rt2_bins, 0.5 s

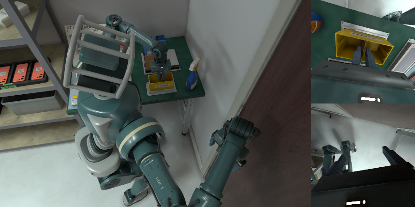R 277 -419 994, 0 0 -100, 0 -100 0, 110. L 391 169 821, 1 0 -100, -91 41 -1, 14. Base. Camera -73 -538 1739, 30 50 -81, 84 -54 -3

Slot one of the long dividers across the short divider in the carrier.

0 128 128 128 128 128 128 0 137 144 168 128 127 176 180 128 128 128
